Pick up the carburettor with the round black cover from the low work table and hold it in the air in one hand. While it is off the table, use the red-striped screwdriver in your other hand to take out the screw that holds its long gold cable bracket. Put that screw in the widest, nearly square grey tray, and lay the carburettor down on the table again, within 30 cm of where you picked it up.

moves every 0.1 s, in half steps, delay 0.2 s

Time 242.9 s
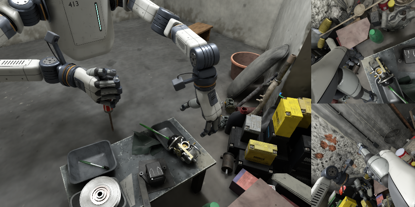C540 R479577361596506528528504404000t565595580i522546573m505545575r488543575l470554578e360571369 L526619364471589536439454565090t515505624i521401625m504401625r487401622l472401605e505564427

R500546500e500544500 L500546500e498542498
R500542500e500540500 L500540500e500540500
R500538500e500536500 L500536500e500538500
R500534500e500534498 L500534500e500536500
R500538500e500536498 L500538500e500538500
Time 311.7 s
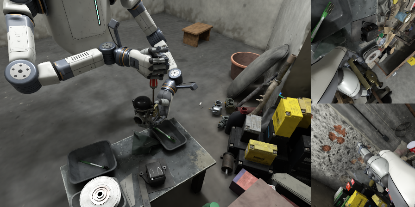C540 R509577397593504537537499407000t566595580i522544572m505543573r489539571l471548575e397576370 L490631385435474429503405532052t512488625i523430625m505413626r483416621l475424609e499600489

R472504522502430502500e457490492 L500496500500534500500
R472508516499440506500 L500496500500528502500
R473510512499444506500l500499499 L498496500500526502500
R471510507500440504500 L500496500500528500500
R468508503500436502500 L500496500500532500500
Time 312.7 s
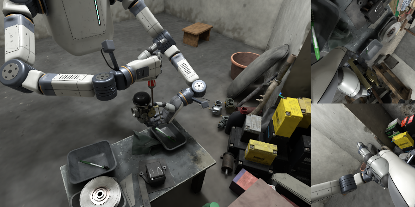C540 R491577405495504600600498505000t566595580i522544572m505543573r489539571l471548575e404578373 L489631387406473479521406525051t512487625i523430625m506413626r483415621l475424609e506589455

R496486498 Li497513497l495503501
R504486498500512502500 L504502500500494498500
R520492502498540504500 L502502500500480498500
R530498505498562502500m500501496l500499499e423512489 L500500500502470500500
R530498501500568500500e425504489 L500498500502468502500
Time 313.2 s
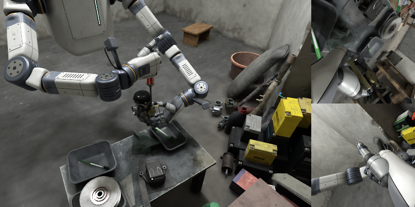C540 R491574405496504600600499504000t566595580i522544572m505543573r489538571l471547575e405576372 L489630387406474478520406526051t512488625i523430625m505413626r483416621l474424609e506589454

R530500497500566500500 L500498500500468502500
R529500493500564500500l500499499 L500498500500468502500
R525496492500556500500 L502500500502472500500
R521494492502552498500e508416461 L502500498502476500500
R519496486500554498500l500499498e525430472 L500498498500476502500
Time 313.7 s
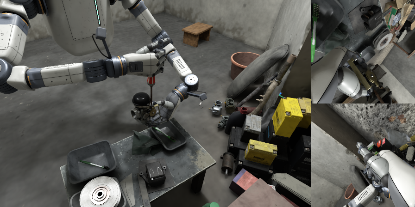C540 R502574404556505582583500444000t566595580i522543572m505542573r489538571l471546575e388573367 L489631386418474449511405530051t511488625i523430625m505413626r483416621l474424609e504597477

R522502476498564500500e537472491 L498498500500470502500
R524502474498572500500e553520513 L498498500500466500500
R523502470500578502500e570542528 L500498498500464500500
R519500468500582502500 L500498498500462500500t503472495r506506500l494502500
R515498465500582500500 L500498500500460500500
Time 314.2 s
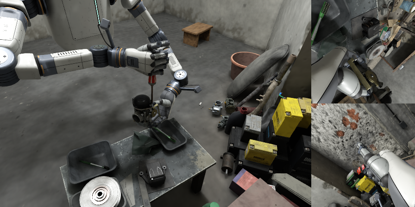C540 R509574396593505536536499407000t566595580i522543572m505542573r489538571l471546574e400569367 L490631384436474428502405532051t511488625i523430625m505413626r483416621l474424609e498600489

R509496463500582498500e591566580 L500498500500460502500e480502538
R504496460498584498500e583570600 L500498498500462502500
R497500462500580498500e578550597 L500498498500464500500r506506499l494503500
R496504478500550498500 L500496498498476500500
R499506492
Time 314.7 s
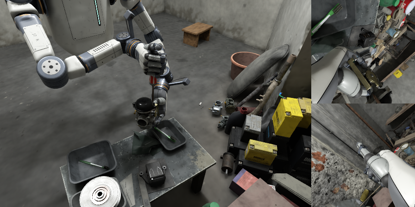C540 R511574385595505470470499405000t566595580i522543572m505542573r489538571l471546574e418582382 L491631384463474411492405531051t512488625i523430625m505413626r483416622l474424609e494600498

R500504498500504500500
R500502500
hold
hold
R502500496
R503502494
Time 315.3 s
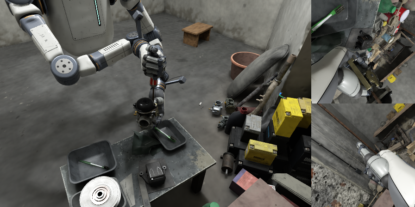C540 R510575382590505456456499410000t566595580i522543572m505542573r489538571l471546574e424585390 L492631383469474408490405531051t512488625i523430625m505414626r483416621l474425609e493601499

R502506496
R500508498
R500508500
R500508502500494500500 L500498500500504500500
R503506516502466500500e455516482 L500498500500516500500
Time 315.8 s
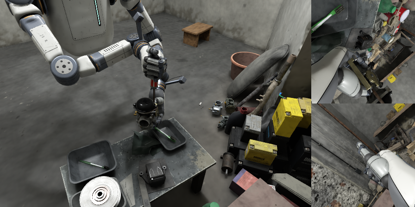C540 R511577381590504456456499410000t566595580i522543572m505542573r489538571l471546574e424585390 L492631383469474408490405531051t512488625i523430625m505414626r483416621l474425609e493601499

R505504531502436500500 L500496498500530500500
R501502538500422500500 L500494498498538502500
R494502542500418500500 L500494500498540502500
R486502541500418500500e410450428 L500494500500540500500
R480502538500418500500e420432433 L500494500500540500500
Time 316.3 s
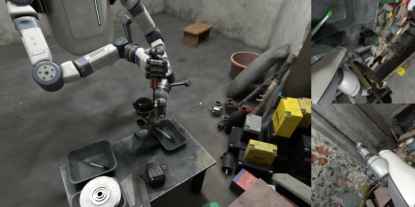C540 R512577388600505493493499400000t566595580i522543572m505542573r489538571l471546574e411586382 L491631384452474416496405532051t512488625i523430625m505413626r483416621l474425609e495600495

R475502534500418500500e433428444 L500494500500540502500
R471502530502420500500e447442463 L500496498500538502500
R472504524502426504500e459486490 L498496500500534500500
R472506520499436506500e470538517 L498496500500530500500
R471508513500442504500e489560531 L500496500502528500500r507507499l493503500
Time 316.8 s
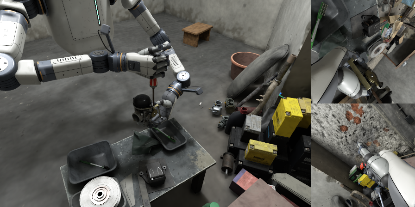C540 R506576402574504567567498426000t566595580i522543572m505542573r489538571l471546574e390571367 L490631385423473442509406532051t512488625i523430625m505413626r483416621l474425609e503597480

R469510507500440504500e514544527 L500498500502528500500
R465504507502434502500 L502494500500530502500
R464504503502430502500 L502494500500534502500
R460504496502426502500 L502494498500536502500
R466500495502440504500 L500494498500528500500
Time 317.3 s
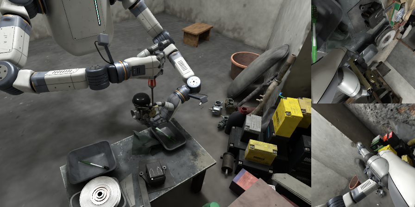C540 R496577406524505597597499476000t566594580i522543572m505542573r489538571l471546574e396580372 L489631386410474466517405528051t512488625i523430625m505413626r483416621l474425609e506593463

R482494496502470504500 L500492500500514500500
R494490497
R498490498e498500500
R500490500e498504502
hold
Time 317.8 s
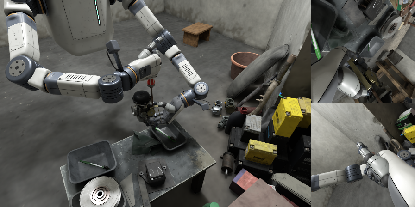C540 R489576406489505599599498511000t566594580i522543572m505542573r489538571l471546574e406577372 L489630387405474481521406525051t512488625i523430625m505413626r483416621l474425608e506588453

hold
hold
Li498513497m500516497l492503501
hold
R508498501500518502500 L500500500500492502500
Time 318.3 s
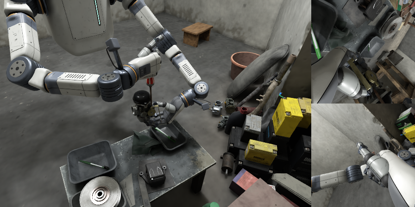C540 R489575406490504599599499511000t566594580i522543572m505542573r489538571l471546574e406577373 L489630387405474481521405525051t512488625i523430625m505413626r483416621l474425609e506588453

R524496502498548502500 L502500500500478502500
R534494501500568502500 L502500500502468500500
R534496497500572502500 L502498500502464502500
R533498495500568502500 L500496500500466502500
R525498494500554500500 L500496500500476502500
